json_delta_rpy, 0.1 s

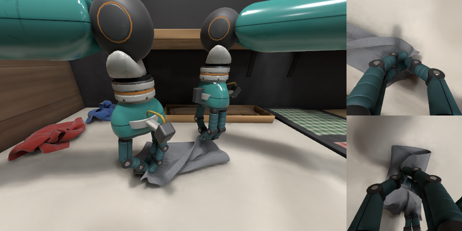R 465 -89 61, -1 0 -100, -92 -40 1, 0, tips 0 -4 146, 12 4 147, -12 3 148. L 381 54 46, 2 -3 -100, -61 79 -3, 0, tips 0 8 145, 12 -1 146, -12 -1 146. Base. Head 0 25. Camera 200 0 246, 91 0 -42, 0 -100 0

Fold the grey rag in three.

{"right": {"position": {"x": -5.4, "y": -4.0, "z": 1.9}, "rotation": {"roll": 0.0, "pitch": -0.1, "yaw": -2.0}}, "left": {"position": {"x": 1.5, "y": 1.6, "z": 2.3}, "rotation": {"roll": 0.2, "pitch": 0.3, "yaw": 3.3}}}
